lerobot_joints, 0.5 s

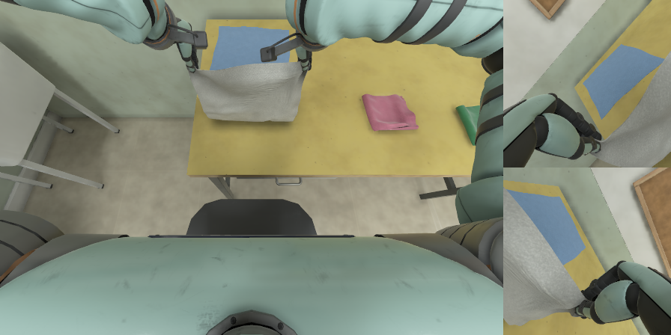R joints 90 51 -63 123 111 -139 132, 466 -120 1037, 1 -26 -96, 100 -1 1, 0, tips 12 39 104, 19 41 105, 3 41 107. L joints 127 67 -109 128 89 -73 115, 468 133 1037, 2 0 -100, -100 1 -2, 0, tips 11 -34 105, 18 -41 105, 3 -39 106. Torso joints 230. Base. Head 0 63. Camera 126 0 1325, 32 0 -95, 0 -100 0
{"right_j1.pos": 90.3, "right_j2.pos": 51.0, "right_j3.pos": -62.6, "right_j4.pos": 123.5, "right_j5.pos": 110.8, "right_j6.pos": -138.7, "right_j7.pos": 132.2, "right_grip.pos": 0, "right_thumb_x.pos": 12.0, "right_thumb_y.pos": 39.2, "right_thumb_z.pos": 103.7, "right_index_x.pos": 19.2, "right_index_y.pos": 41.3, "right_index_z.pos": 105.2, "right_middle_x.pos": 3.0, "right_middle_y.pos": 40.7, "right_middle_z.pos": 106.8, "left_j1.pos": 126.7, "left_j2.pos": 66.6, "left_j3.pos": -108.6, "left_j4.pos": 128.4, "left_j5.pos": 88.9, "left_j6.pos": -73.0, "left_j7.pos": 115.3, "left_grip.pos": 0, "left_thumb_x.pos": 10.7, "left_thumb_y.pos": -34.4, "left_thumb_z.pos": 104.8, "left_index_x.pos": 17.9, "left_index_y.pos": -40.9, "left_index_z.pos": 105.1, "left_middle_x.pos": 3.1, "left_middle_y.pos": -38.7, "left_middle_z.pos": 105.6, "t1.pos": 229.7, "forward.pos": 0.0, "left.pos": 0.0, "turn_left.pos": 0.0, "pan.pos": -0.1, "tilt.pos": 63.0}

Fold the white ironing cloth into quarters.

{"right_j1.pos": 88.8, "right_j2.pos": 51.0, "right_j3.pos": -67.0, "right_j4.pos": 129.3, "right_j5.pos": 113.8, "right_j6.pos": -137.7, "right_j7.pos": 138.6, "right_grip.pos": 0, "right_thumb_x.pos": 17.7, "right_thumb_y.pos": 69.9, "right_thumb_z.pos": 84.5, "right_index_x.pos": 14.0, "right_index_y.pos": 16.8, "right_index_z.pos": 90.6, "right_middle_x.pos": 5.2, "right_middle_y.pos": 26.5, "right_middle_z.pos": 97.4, "left_j1.pos": 123.9, "left_j2.pos": 65.6, "left_j3.pos": -110.1, "left_j4.pos": 134.5, "left_j5.pos": 87.8, "left_j6.pos": -73.3, "left_j7.pos": 121.2, "left_grip.pos": 0, "left_thumb_x.pos": 17.7, "left_thumb_y.pos": -69.1, "left_thumb_z.pos": 84.2, "left_index_x.pos": 14.9, "left_index_y.pos": -18.0, "left_index_z.pos": 91.4, "left_middle_x.pos": 5.1, "left_middle_y.pos": -26.5, "left_middle_z.pos": 97.7, "t1.pos": 228.5, "forward.pos": 0.0, "left.pos": 0.0, "turn_left.pos": 0.0, "pan.pos": -0.1, "tilt.pos": 62.9}
